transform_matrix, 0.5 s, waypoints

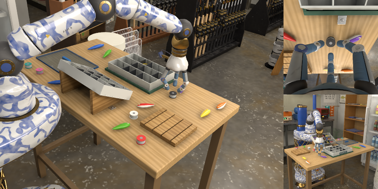R 637 -227 51, 1 1 -100, 86 -51 0, 39, tips 0 -28 146, 23 14 147, -24 14 147. Base. Camera -226 -800 647, 64 56 -53, 68 -73 6
matrix: 0.508 0.861 0.007 0.637 0.861 -0.508 0.005 -0.227 0.008 0.004 -1.000 0.051; gripper: 0.039; thumb: 0.000 -0.028 0.146; index: 0.023 0.014 0.147; middle: -0.024 0.014 0.147
base: 0.000 0.000 0.000

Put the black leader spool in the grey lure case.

matrix: 0.508 0.862 0.007 0.637 0.862 -0.508 0.006 -0.227 0.009 0.004 -1.000 0.030; index: 0.024 0.014 0.147; middle: -0.024 0.014 0.146
